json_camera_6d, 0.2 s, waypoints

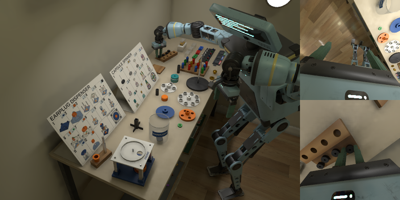R 72 -369 2071, 0 77 63, -89 29 -36, 24. L 309 24 1070, -1 77 64, -23 -62 75, 110. Base. Camera 1048, 1 -78 -63
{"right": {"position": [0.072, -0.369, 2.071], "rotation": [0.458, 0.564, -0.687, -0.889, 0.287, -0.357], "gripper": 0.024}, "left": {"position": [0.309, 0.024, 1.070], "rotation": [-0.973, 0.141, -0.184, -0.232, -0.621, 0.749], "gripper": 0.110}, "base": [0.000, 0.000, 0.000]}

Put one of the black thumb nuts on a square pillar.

{"right": {"position": [0.072, -0.382, 2.060], "rotation": [0.458, 0.564, -0.688, -0.889, 0.287, -0.357], "gripper": 0.015}, "left": {"position": [0.309, 0.024, 1.070], "rotation": [-0.973, 0.141, -0.184, -0.232, -0.621, 0.749], "gripper": 0.110}, "base": [0.000, 0.000, 0.000]}
